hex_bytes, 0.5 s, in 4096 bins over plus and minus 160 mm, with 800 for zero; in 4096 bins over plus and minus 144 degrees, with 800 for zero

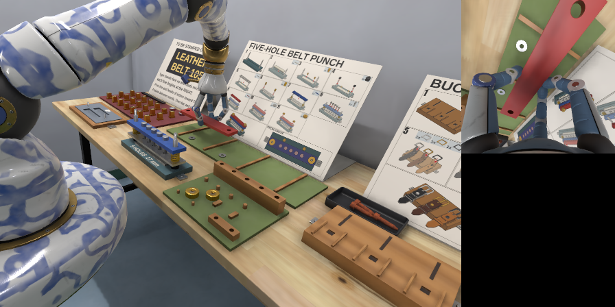R -34 315 872, -1 100 0, 71 0 70, 27, tips 0 -36 147, 5 13 140, -6 13 140. Base. Camera 386, 4 44 90, 99 -10 0

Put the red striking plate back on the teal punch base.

85725553D800800800EAA800800800800800800800800800800800800
